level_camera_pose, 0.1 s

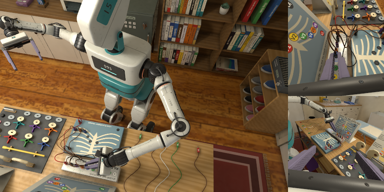R -630 793 711, 50 44 -75, -83 0 -56, 128. L -275 1043 217, -73 68 0, 0 0 100, 11. Base. Camera 1145, 2 84 53, 100 -2 0
R343698428550544425417500444128 L431761304427568500500500600011 B500500500

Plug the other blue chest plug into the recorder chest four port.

L432763304426567500500500600000
